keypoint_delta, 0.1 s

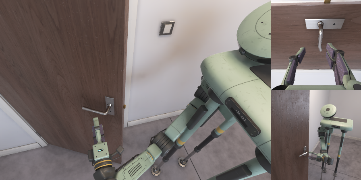R -115 600 301, -29 -2 96, -2 100 1, 60. Camera 1638, 6 76 65, 100 -8 0

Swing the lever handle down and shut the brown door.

R483501520494523500501493497
